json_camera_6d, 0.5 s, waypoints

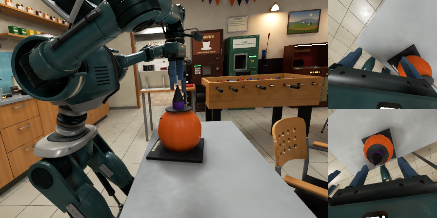R 49 -112 662, 7 96 26, -33 27 -90, 83. L 72 -105 951, 6 97 24, 42 20 -88, 110. Base. Camera 350, -6 -97 -24
{"right": {"position": [0.049, -0.112, 0.662], "rotation": [0.940, 0.023, -0.340, -0.334, 0.265, -0.905], "gripper": 0.083}, "left": {"position": [0.072, -0.105, 0.951], "rotation": [0.904, -0.158, 0.398, 0.423, 0.197, -0.884], "gripper": 0.110}, "base": [0.000, 0.000, 0.000]}

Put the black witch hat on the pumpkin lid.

{"right": {"position": [0.040, -0.085, 0.569], "rotation": [0.940, 0.023, -0.339, -0.334, 0.258, -0.907], "gripper": 0.110}, "left": {"position": [0.072, -0.105, 0.951], "rotation": [0.904, -0.158, 0.398, 0.424, 0.197, -0.884], "gripper": 0.110}, "base": [0.000, 0.000, 0.000]}
